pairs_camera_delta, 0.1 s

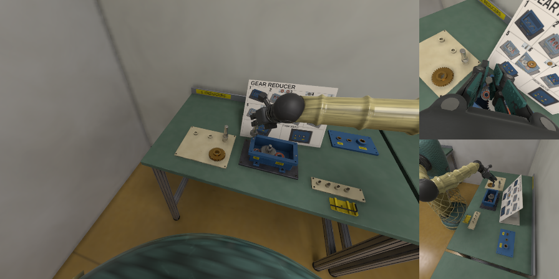R 200 -83 724, -13 3 99, 98 -14 13, 14. Base. Camera 666, 0 -70 -72

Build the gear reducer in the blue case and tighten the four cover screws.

position x=+28 y=+23 z=+5 rotation rx=-0.2 ry=+0.1 rz=+0.0 grip=-13 | base forward=+0 left=+0 turn_left=+0.0
